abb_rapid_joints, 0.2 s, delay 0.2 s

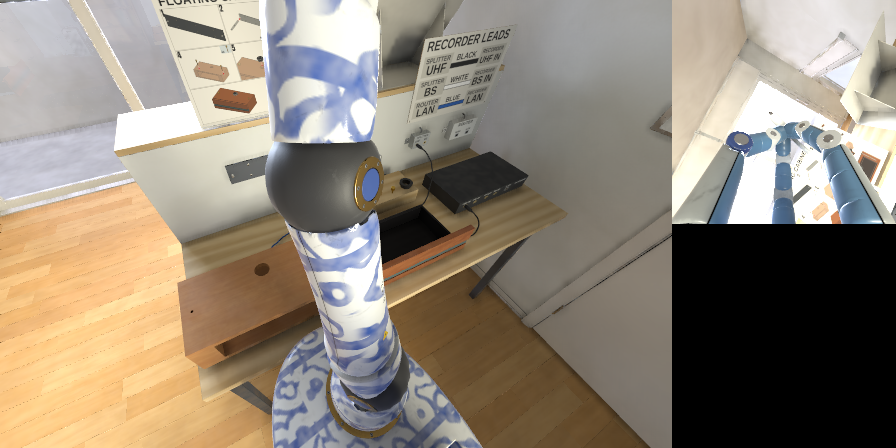R joints -32 17 -101 44 -130 -49 -17, 507 -256 1644, 85 -53 0, 0 0 -100, 0, tips 0 -3 144, 8 3 146, -8 3 146. Torso joints 502. Base. Camera 5 109 1524, 55 -37 -75, -55 -83 0
MoveAbsJ [-32.4,16.9,-101.0,44.0,-130.3,-49.3,-16.7], vmax, fine, tool0;
g_MoveTo 0.0;
Set_thumb [0.0,-3.3,144.4];
Set_index [7.6,3.2,145.7];
Set_middle [-7.5,3.0,146.0];
Set_torso [501.6];
Set_base [0.0,0.0,0.0];

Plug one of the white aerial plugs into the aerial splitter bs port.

MoveAbsJ [-32.1,16.9,-100.7,43.9,-130.2,-49.3,-16.7], vmax, fine, tool0;
g_MoveTo 40.3;
Set_thumb [0.0,21.8,125.1];
Set_index [-26.4,-15.3,113.2];
Set_middle [26.9,-15.2,112.5];
Set_base [-4.2,-32.0,0.0];
